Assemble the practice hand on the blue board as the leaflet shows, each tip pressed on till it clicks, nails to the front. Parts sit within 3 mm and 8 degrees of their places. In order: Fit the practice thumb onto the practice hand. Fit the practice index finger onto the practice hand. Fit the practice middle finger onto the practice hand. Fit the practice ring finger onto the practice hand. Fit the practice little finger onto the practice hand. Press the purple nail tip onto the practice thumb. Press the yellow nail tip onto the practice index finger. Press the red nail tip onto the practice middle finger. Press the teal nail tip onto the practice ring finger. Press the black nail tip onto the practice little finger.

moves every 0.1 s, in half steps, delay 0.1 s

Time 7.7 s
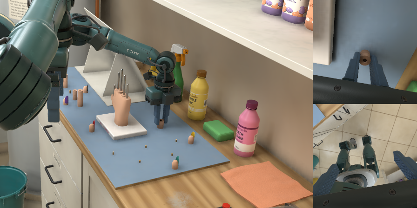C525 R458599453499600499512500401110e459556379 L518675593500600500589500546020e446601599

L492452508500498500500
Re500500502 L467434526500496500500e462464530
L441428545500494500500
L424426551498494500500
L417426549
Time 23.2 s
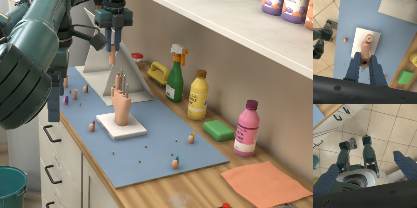C525 R458599453499600499512499401110e459556379 L476614599500600500588500547018e407591615

L537474458500502500500
L519494477
hold
L500502500
hold
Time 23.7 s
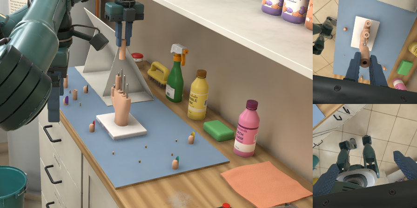C525 R458599453499600499512500401110e459556379 L483609592500600500589500547018e418586612

L500504500
L501520498
L501538498
L502540500
L500532500
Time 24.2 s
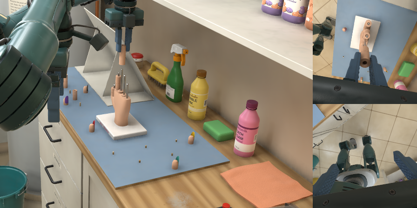C525 R458599453499600499512500401110e459556379 L483614591500600500589500546018e417588613

L500526500
L500526500
L500540500
L500554500
L498560500
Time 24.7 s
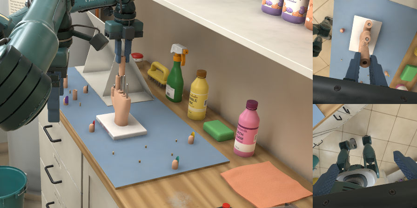C525 R458599453499600499512500401110e459556379 L483624591499600500589500546018e415590613

L498558500
L498546500
L498532500
L498516500
hold
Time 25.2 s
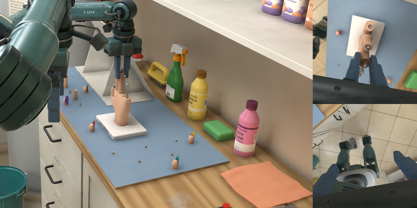C525 R458599453499600499512500401110e459556379 L483636591500600500589500546018e413594614

hold
L500500500500500500500
hold
hold
hold
L500500500500500500511
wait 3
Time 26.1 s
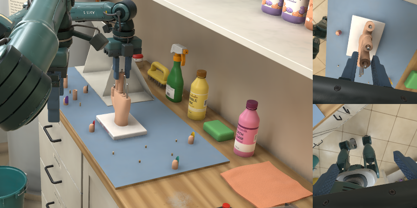C525 R458599453499600499512500401110e459556379 L483636591500600500588500547029e413594614

L500498500500500500510
L497480505
L494458510
L476460537
L455476570
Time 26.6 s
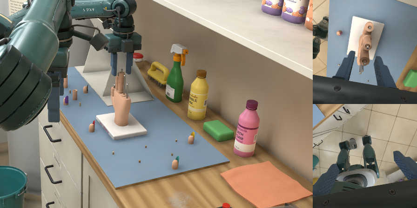C525 R458599453499600499512500401110e459556379 L482631592500600500589500547039e412593614

L440504593
L435530598
L434544594
L432544593
L427540592
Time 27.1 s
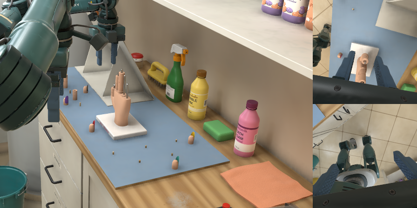C525 R458599453499600499512500401110e459556379 L467634615500600500589500547039e393596616

L425538590
L425536590e444506491
Re502502500 L423538590e452510489
L424538586
L423540589
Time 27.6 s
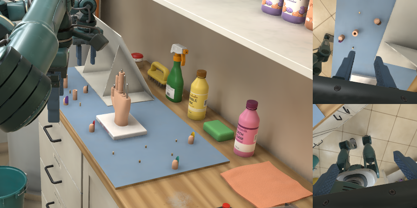C525 R458599453499600500512500401110e459557379 L446645640500600499589500547039e377598613

L422544587502500501500
L429546581
L443546563
L464542539
L482528519
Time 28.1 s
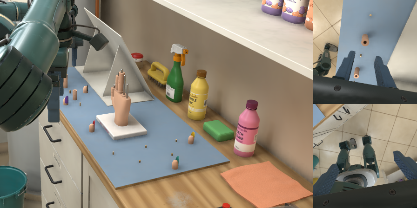C525 R458599453499600499512500401110e459557379 L427657662500600500588500547039e371597611

hold
hold
L502500500
hold
L502510500500502500490e504508499
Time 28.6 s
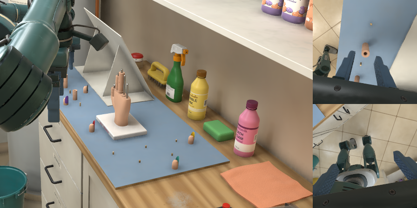C525 R458599453499600499512500401110e459557379 L425661664500600500588500547039e372597612

L502530500
L504544499
L502544500
L500532500500500500471
L500516500
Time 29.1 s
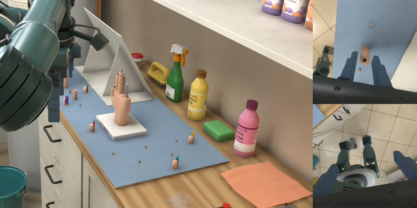C525 R458599453499600499512500401110e459557379 L425670664500600500589500546025e373598612

hold
hold
L502494500
L503472495
L511450477
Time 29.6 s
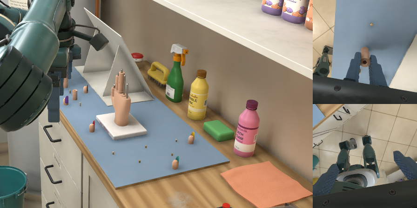C525 R458599453499600499512499401110e459557379 L425670664500600500589500546017e374598612

L530440444
L542438418500498500500e477502491
L546440411e486506495
L548440408e496502499
L549438406e509500504
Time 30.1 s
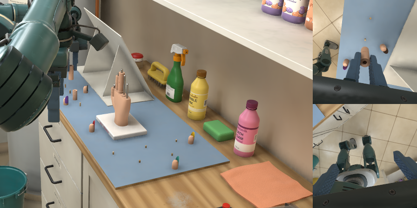C525 R458599453499600499512499401110e459557379 L435653646500600501589499546017e368598610

L551438405
L554438407
L555440411496502501500
L559438410
L559440414498502500500
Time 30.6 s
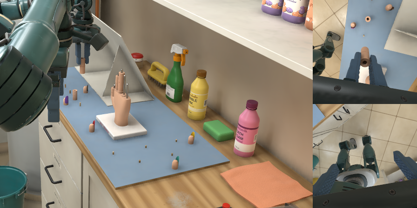C525 R458599453499600499512499401110e459557379 L449636621500600500589500546017e374597612

L563440413
L570444415
L576448424
L582452429e602478496
L587456434500498498500
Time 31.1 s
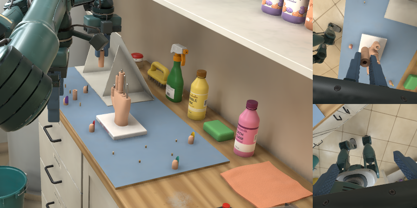C525 R458599453499600499512499401110e459557379 L468620599499600500589501545017e398594616

L583464443
L567478455
L546488470
L520496487
hold
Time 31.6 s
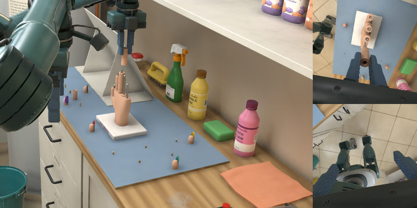C525 R458599453499600499512499401110e459557379 L485613586500600500589500546017e421589612

hold
hold
L504520499
L504540499
L502542500
